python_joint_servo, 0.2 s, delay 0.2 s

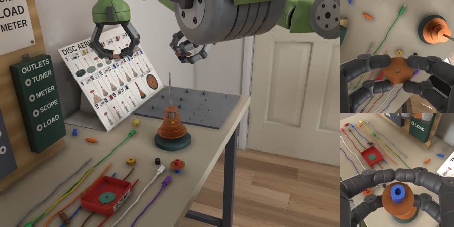R joints 11 -10 77 32 94 -115 47, 570 -82 270, 19 81 -56, 97 -23 -1, 0, tips 18 -9 130, 18 4 130, -18 14 131, -18 -13 131. L joints -14 43 46 13 46 -128 115, 655 55 280, 0 0 -100, -56 -83 0, 18, tips 18 18 131, 18 -15 131, -18 -14 131, -18 15 130. Torso joints 808. Base. Camera -74 488 520, 69 -57 -44, -65 -76 -4
right.servo_j([0.192, -0.169, 1.349, 0.557, 1.636, -1.998, 0.827])
right.gripper.move(0.000)
right.move_thumb(0.018, -0.009, 0.130)
right.move_index(0.018, 0.004, 0.130)
right.move_middle(-0.018, 0.014, 0.131)
right.move_ring(-0.018, -0.013, 0.131)
left.servo_j([-0.242, 0.745, 0.808, 0.230, 0.797, -2.228, 2.009])
left.gripper.move(0.018)
left.move_thumb(0.018, 0.018, 0.131)
left.move_index(0.018, -0.015, 0.131)
left.move_middle(-0.018, -0.014, 0.131)
left.move_ring(-0.018, 0.015, 0.130)
torso.move(0.808)
base.move(0.000, 0.000, 0.000)

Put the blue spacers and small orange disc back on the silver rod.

right.servo_j([0.113, -0.124, 1.260, 0.574, 1.520, -1.802, 0.780])
right.move_thumb(0.018, -0.007, 0.129)
right.move_index(0.018, 0.002, 0.129)
right.move_middle(-0.018, 0.010, 0.129)
right.move_ring(-0.018, -0.009, 0.129)
left.servo_j([-0.242, 0.742, 0.813, 0.231, 0.798, -2.230, 2.011])
left.gripper.move(0.003)
left.move_thumb(0.018, 0.015, 0.129)
left.move_index(0.018, -0.009, 0.129)
left.move_middle(-0.018, -0.009, 0.128)
left.move_ring(-0.018, 0.010, 0.128)
